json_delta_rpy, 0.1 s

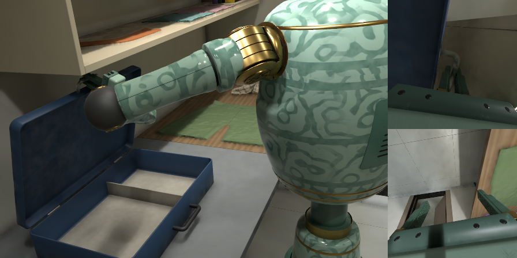R 360 -410 183, 27 -32 -91, 77 64 0, 110. L 510 476 478, 75 51 42, -35 -23 91, 10. Base. Camera -601 719 748, 81 -43 -39, -50 -86 -9

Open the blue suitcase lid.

{"left": {"position": {"x": 1.3, "y": 1.0, "z": 0.7}, "grip": 0.07}}
